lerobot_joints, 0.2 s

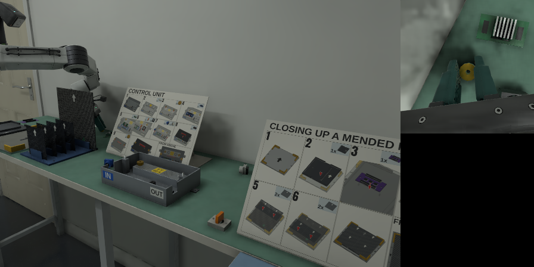R joints 2 91 -115 83 -111 73 111, 823 273 27, 39 -16 -91, -38 -93 0, 23. Torso joints 445. Base. Camera 579 -1300 452, 45 85 -29, 89 -46 1
{"j1.pos": 2.0, "j2.pos": 91.5, "j3.pos": -114.9, "j4.pos": 82.8, "j5.pos": -110.9, "j6.pos": 72.7, "j7.pos": 111.0, "grip.pos": 24, "t1.pos": 444.6, "forward.pos": 0.0, "left.pos": 0.0, "turn_left.pos": 0.0}

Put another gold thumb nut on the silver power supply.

{"j1.pos": 2.8, "j2.pos": 93.8, "j3.pos": -113.4, "j4.pos": 84.4, "j5.pos": -109.0, "j6.pos": 74.2, "j7.pos": 110.3, "grip.pos": 0, "t1.pos": 444.7, "forward.pos": 0.0, "left.pos": 0.0, "turn_left.pos": 0.0}
